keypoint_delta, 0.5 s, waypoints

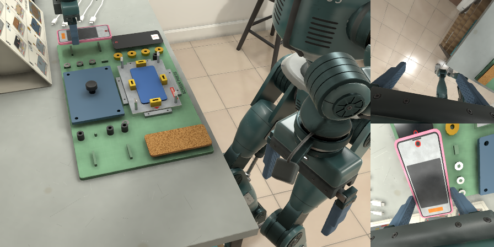R -316 764 1170, 0 100 0, 27 0 -96, 75. L 183 523 389, 0 100 0, -58 0 81, 110. Base. Camera 842, 2 70 72, 100 -3 0

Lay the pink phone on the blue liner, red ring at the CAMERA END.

R584481447550500490453500508 L500500500 B500500500
